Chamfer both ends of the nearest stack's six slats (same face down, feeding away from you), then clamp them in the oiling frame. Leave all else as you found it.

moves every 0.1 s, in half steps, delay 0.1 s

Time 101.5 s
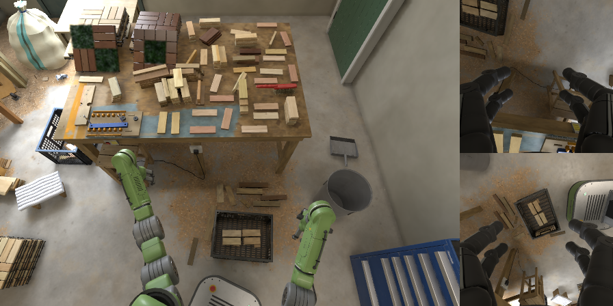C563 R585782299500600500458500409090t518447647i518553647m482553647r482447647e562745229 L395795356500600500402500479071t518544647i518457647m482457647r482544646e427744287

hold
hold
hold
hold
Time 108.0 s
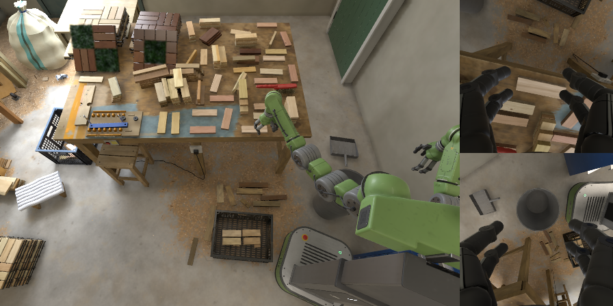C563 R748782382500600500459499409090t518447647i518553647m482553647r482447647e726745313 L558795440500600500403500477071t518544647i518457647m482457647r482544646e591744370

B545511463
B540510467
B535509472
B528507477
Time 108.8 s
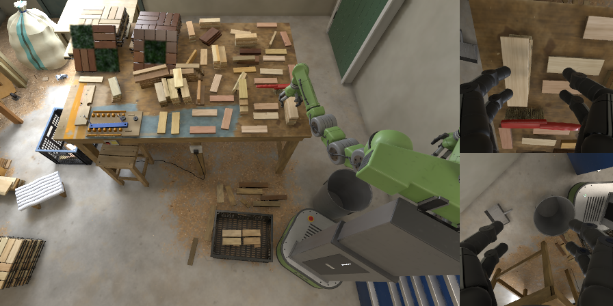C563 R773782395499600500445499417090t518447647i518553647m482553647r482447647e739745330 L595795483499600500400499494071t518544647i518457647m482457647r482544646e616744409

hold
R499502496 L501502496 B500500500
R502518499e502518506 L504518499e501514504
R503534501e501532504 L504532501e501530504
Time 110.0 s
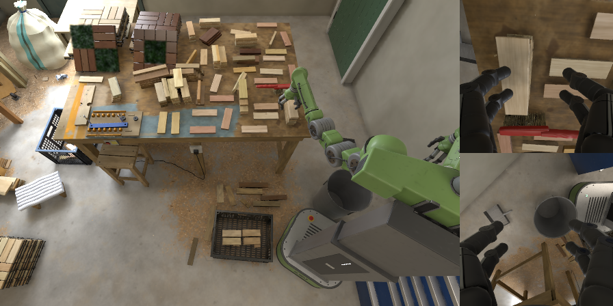C563 R772789395500600500445500417090t518447647i518553647m482553647r482447647e739752330 L594802482500600500400500494071t518544647i518457647m482457647r482544646e615751409

L506500500
L511502503
L521504508500502500500
L530508513500504500500
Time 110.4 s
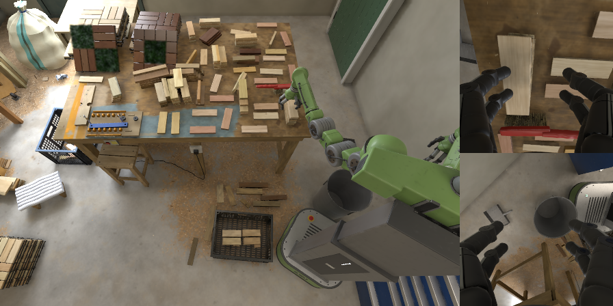C563 R772789395500600500445500417090t518447647i518553647m482553647r482447647e739752330 L596802483500600500400500494071t518544647i518457647m482457647r482544646e616751409

L537512515500504500500
L537516517
L529528512500502500500
L516540505
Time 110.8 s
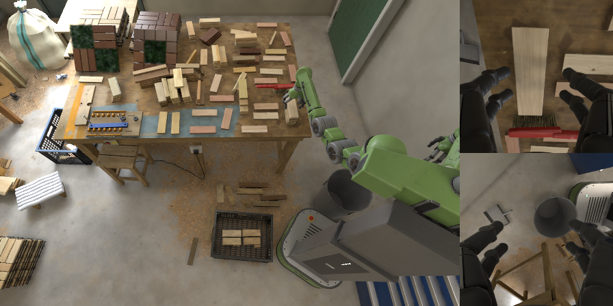C563 R772789395500600500445500417090t518447647i518553647m482553647r482447647e739752330 L602805487500600499400500496071t518544647i518457647m482457647r482544646e619750412

L506548500
L501552497
L501554496
L501554497
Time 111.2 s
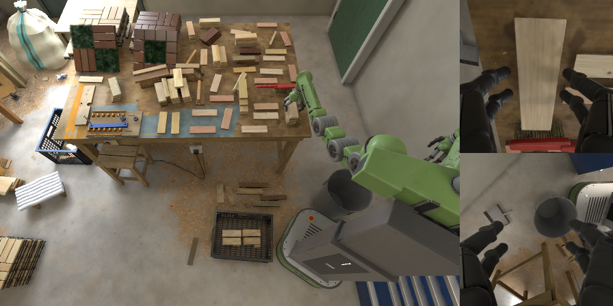C563 R772789395500600500445500417090t518447647i518553647m482553647r482447647e739752330 L604817488500600499400500496071t518544647i518457647m482457647r482544646e620752413

L501554497502500499500
L501550497
L501542496
L501530496t500497500i500503500m500503500r500497500
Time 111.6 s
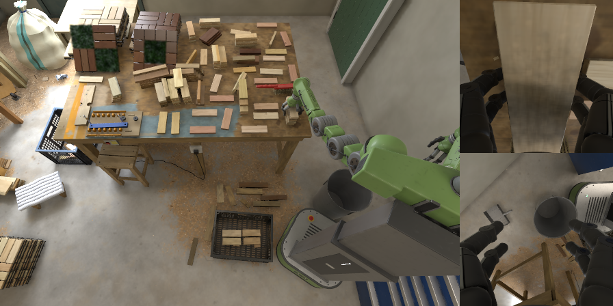C563 R772789395500600500445500417090t518447647i518553647m482553647r482447647e739752330 L605827488500600499400500497071t518544647i518457647m482457647r482544646e620752413

L499518496t500491500i500509500m500509500r500491500
L501510496t500488500i500512500m500512500r500488500
Lt500499500i500503500m500501500r500499500
Lt500497499i500505499m500506499r500495499
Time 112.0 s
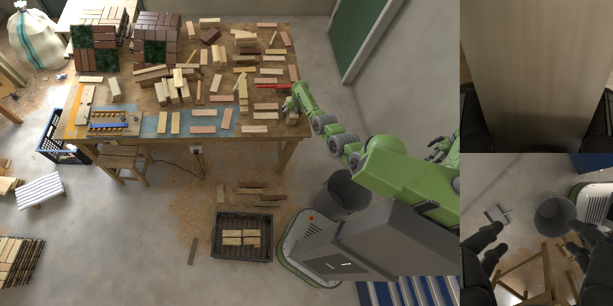C563 R772789395500600500445500417090t518447647i518553647m482553647r482447647e739752330 L604832488500600500400500496057t518537647i518463647m482463647r482537647e619751414

Lt500496499r500495499
L501502496
Lt500495500i500503500r500495500
L503500495t500495499i500503500m500502500r500494499
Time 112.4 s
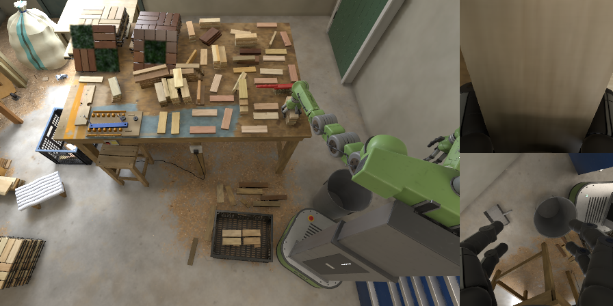C563 R772789395500600500445500417090t518447647i518553647m482553647r482447647e739752330 L604832488500600500400500496052t518536646i518468646m482468646r482535646e619751414

L503494495t500494499i500504500m500503500r500493499
L504484494t500493498i500504499m500504499r500491498
L503466495t500493499i500505499m500506499r500491499
L501446497t500486498i500514497m500515497r500483497
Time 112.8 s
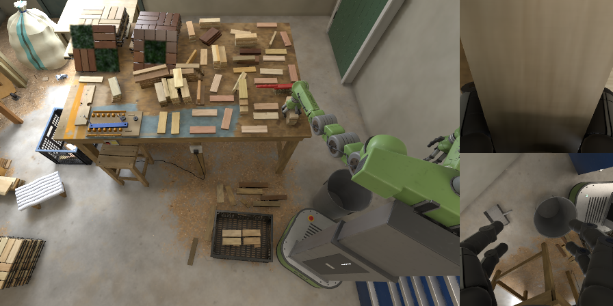C563 R772789395500600500445500417090t518447647i518553647m482553647r482447647e739752330 L604831488500600500400500497047t518532646i518470646m482469646r482532646e620753413

L501434496i500517496m500518496r500483496
L501426496t500487497i500518495m500519495r500482495
L501428496t500487497i500520495m500521495r500482495
L501430497t500485496i500521494m500522494r500480494
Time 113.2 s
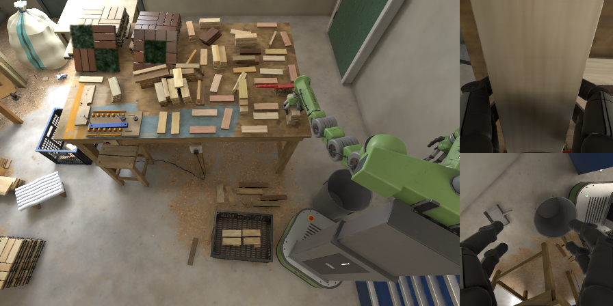C563 R772789395500600500445500417090t518447647i518553647m482553647r482447647e739752330 L605820488500600500400500497045t518530646i518470646m482469646r482530646e620753412

L507438496i500522494m500523494r500479494
L517444494t500483495i500523493m500524493r500477493
L537454492i500525493m500525493r500476493
L557466488t500482495i500526492m500526492r500475492
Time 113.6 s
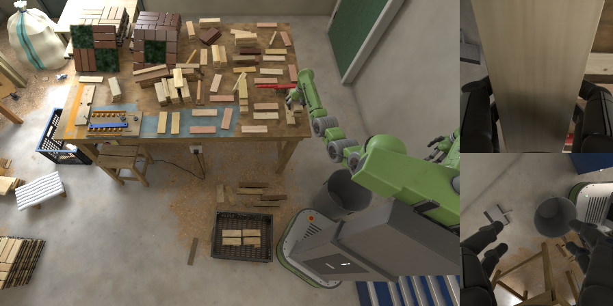C563 R772789395500600500445500417090t518447647i518553647m482553647r482447647e739752330 L606808488500600500400500497045t518530646i518470646m482470646r482530646e621751412

L575478484t500481494i500527491m500528491r500473491
L584486481t500480493i500528490m500529490r500472490
L591490481t500479493i500529490m500530490r500471490
L591490483t500478493i500531489m500531489r500470489
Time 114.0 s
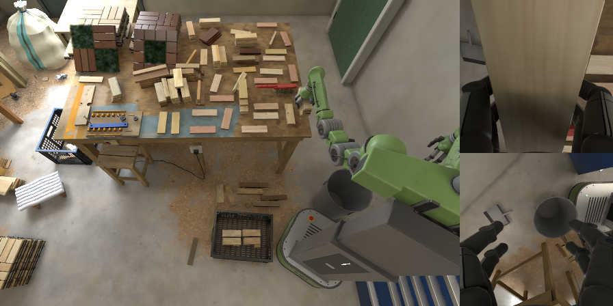C563 R772789395500600500445500417090t518447647i518553647m482553647r482447647e739752330 L620803485500600500400500496044t518530646i518470646m482470646r482530646e628754409

L589490483t500477492i500532488m500532488r500469488
L589488481i500533487m500534487r500467488
L591488481t500476491i500534486m500535486r500466487
L591488481t500475491i500536486m500536486r500465486
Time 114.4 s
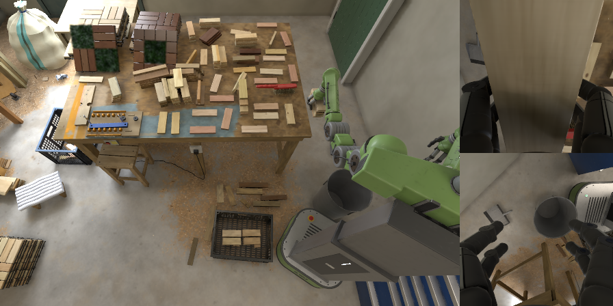C563 R772789395500600500445500417090t518447647i518553647m482553647r482447647e739752330 L638802483500600500400500496044t518530646i518470646m482470646r482530646e636757407

L589490481t500474491i500537485m500537485r500464486
L589488481t500473490i500538484m500538484r500463485
L591488483i500539484m500539483r500463484
L591488483
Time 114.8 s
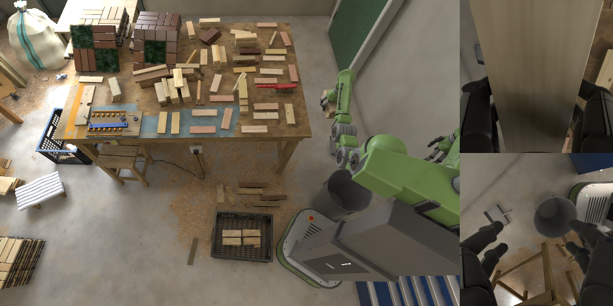C563 R772789395500600500445500417090t518447647i518553647m482553647r482447647e739752330 L657801479500600500400500496044t518530646i518470646m482470646r482529646e645757405

L589488481
L589488481
L589488481
L589488481
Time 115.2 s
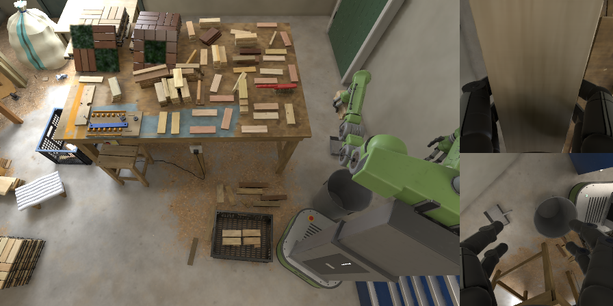C563 R772789395500600500445500417090t518447647i518553647m482553647r482447647e739752330 L676800477500600500400500496044t519530646i518470646m482470646r482529646e654756405

L582490481500498500500
L575490484
L561490486
L547490489
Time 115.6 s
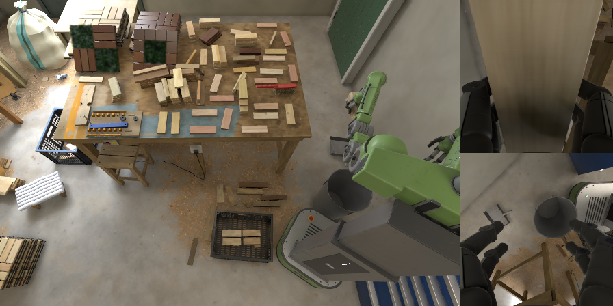C563 R772789395500600500445500417090t518447647i518553647m482553647r482447647e739752330 L693799474499600499400499495044t519530646i518470646m482470646r482529646e663753405

L529494493
L519494494
hold
hold
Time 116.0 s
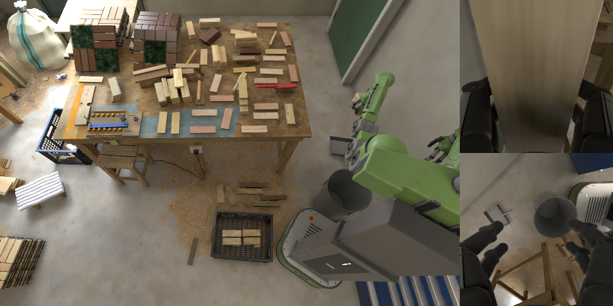C563 R772789395500600500445500417090t518447647i518553647m482553647r482447647e739752330 L701798472499600499400499495044t519530646i518470646m482470646r482529646e666751405

hold
hold
hold
R501504497 L499500496
R501518497e503518503 L499514496e501514502
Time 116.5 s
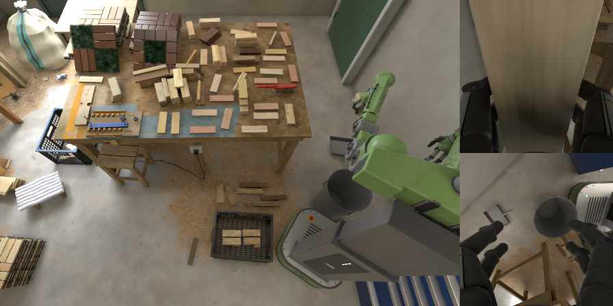C563 R772790395500600500445500417090t518447647i518553647m482553647r482447647e739753330 L701798473500600499400500496044t519530646i518470646m482470646r482529646e667751405

R499534496e503534503 L499532496e500530500
R499546496e501546502 L499544496e501540502
R499544498e501544504 L499542498e501540502
R499538498e503540503 L499536498e501538502
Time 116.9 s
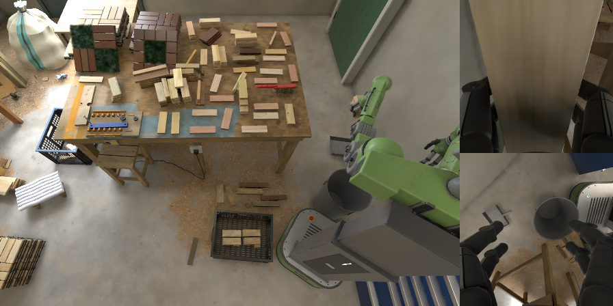C563 R773798395500600500445499417090t518447647i518553647m482553647r482447647e739761330 L701807472500600499400499496044t519530646i518470646m482470646r482529646e666759405

R499526496e502530506 L499522498502500499500e501532504
hold
hold
hold
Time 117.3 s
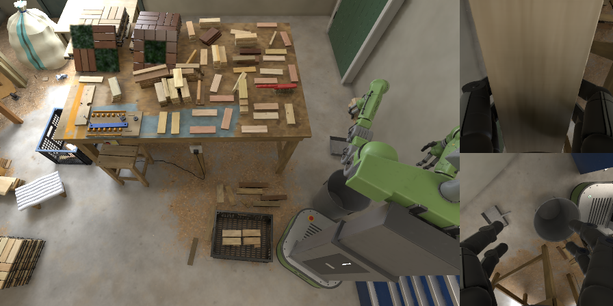C563 R773802395500600500445500417090t518447647i518553647m482553647r482447647e739764330 L701810473500600500400500496044t519530646i518470646m482470646r482529646e666764405

hold
L499496496
R499498498 L497496497
L487496498
L471498501
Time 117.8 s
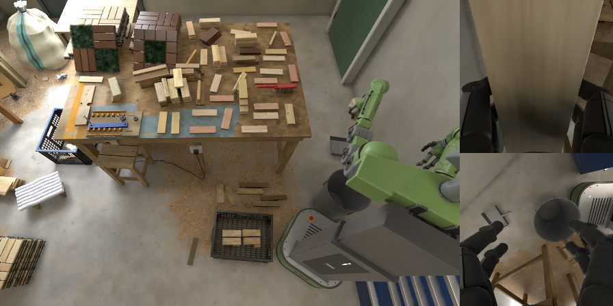C563 R773802395500600500445500417090t518447647i518553647m482553647r482447647e739764330 L701810473500600500400500496044t519530646i518470646m482470646r482529646e666764405

L449500506
L432502510
L417504510
L409504511
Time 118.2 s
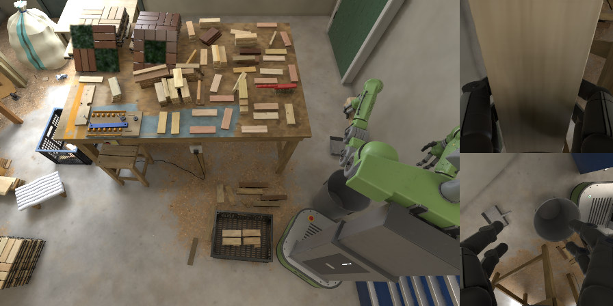C563 R773802394500600500445500417090t518447647i518553647m482553647r482447647e739764330 L692811474500600500400500496044t519530646i518470646m482470646r482529646e661766405

L403506513
L406504514
L406504514500502500500
L406504514
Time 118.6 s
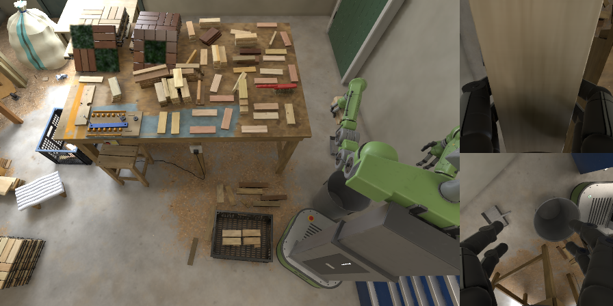C563 R772802395500600500445500417090t518447647i518553647m482553647r482447647e739764330 L672813477500600500400500496044t519530646i518470646m482470646r482529646e652769405

L406504514
L408504514
L407504512
L407504512
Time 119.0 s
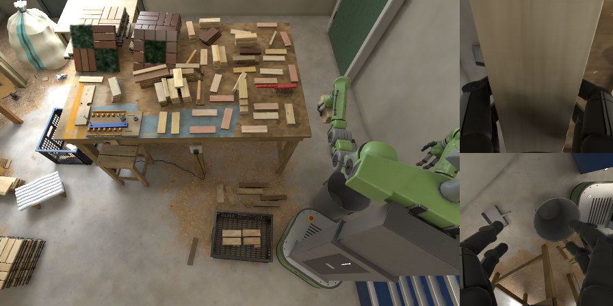C563 R772802395500600500445500417090t518447647i518553647m482553647r482447647e739764330 L650815481500600500400500497044t519530646i518470646m482470646r482529646e640770406

L407504512
L406504514
L406504514
L406504514
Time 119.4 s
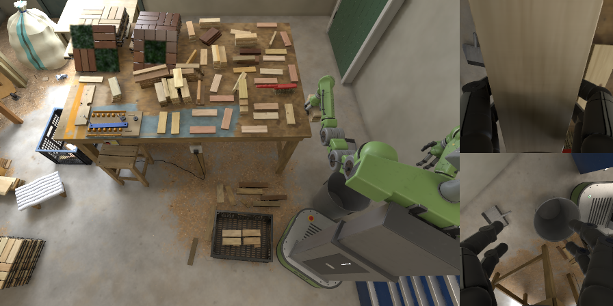C563 R772802395500600500445500417090t518447647i518553647m482553647r482447647e739764330 L631817484500600500400500496044t519530646i518470646m482470646r482529646e631768409

L408504514
L413504512
L423510509
L439514507
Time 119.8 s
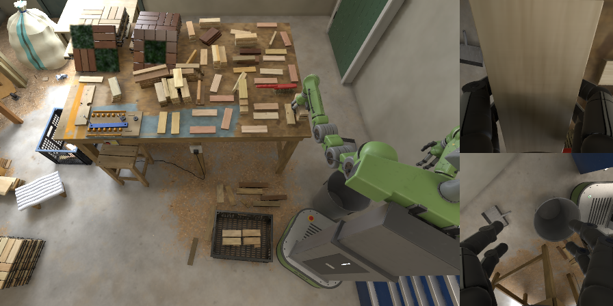C563 R772802395500600500445500417090t518447647i518553647m482553647r482447647e739764330 L612820487500600499400500496044t519530646i518470646m482470646r482529646e623764412

L461520504
L479524501
L493524498
L499520496
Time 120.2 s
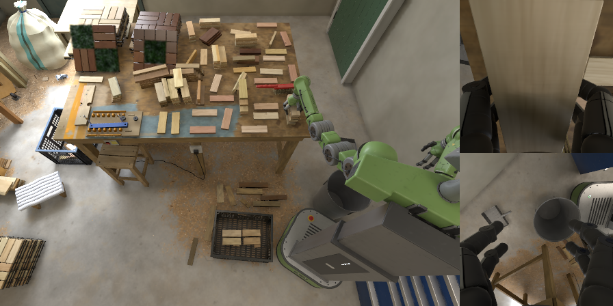C563 R772802395500600500445500417090t518447647i518553647m482553647r482447647e739765330 L604825489500600499400500496044t519530646i518470646m482470646r482529646e620763413

L501512497
L501504496
hold
L501500496t500483495i500525492m500525492r500476492
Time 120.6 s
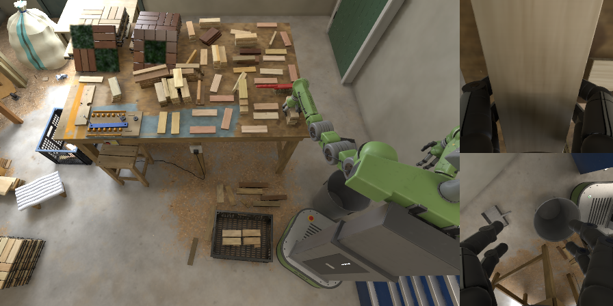C563 R772802394500600500445500417090t518447647i518553647m482553647r482447647e739764330 L604828489500600500400500496044t518530646i518470646m482470646r482529646e620764413

Lt500497499i500505499m500505499r500496499
Lt500501500i500499500m500499500r500501500
Lt500501500i500499500m500499500r500501500
Lt500501500i500499500m500499500r500501500
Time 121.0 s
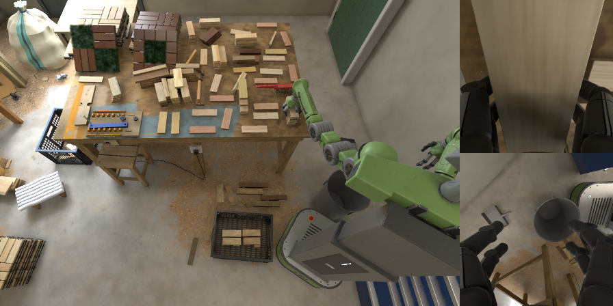C563 R772802394500600500445500417090t518447647i518553647m482553647r482447647e739764330 L604828489500600500400500496048t518532646i518468646m482468646r482531646e620764413

Lt500502500i500498500m500498500r500502500
Lt500508500i500492500m500493500r500508500
Lt500512500i500487500m500488500r500512500
Lt500509500i500490500m500490500
